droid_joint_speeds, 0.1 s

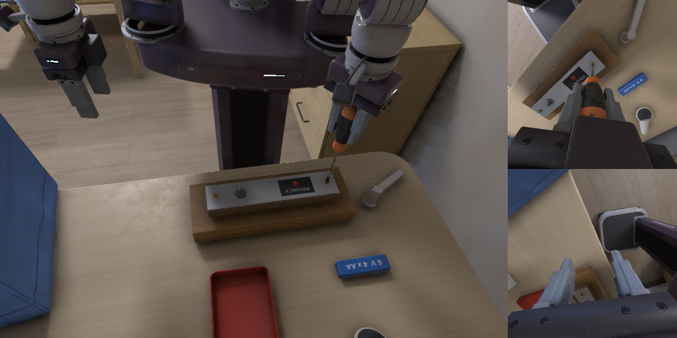R joints 12 -12 28 130 0 35 -104, 277 -237 247, -1 0 -100, -100 -3 1, 52. L joints 3 -10 29 130 1 30 138, 285 200 230, 0 0 -100, 63 78 0, 30. Torso joints 852. Base. Camera 694 69 621, -62 -4 -79, -9 100 2

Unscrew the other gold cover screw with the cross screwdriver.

[0.00, 0.01, 0.00, -0.01, 0.00, 0.00, 0.00, 0.45, -0.05, 0.05, -0.04, -0.06, -0.06, 0.11, -1.72, 0.78, 0.000, 0.000, 0.000, 0.00]
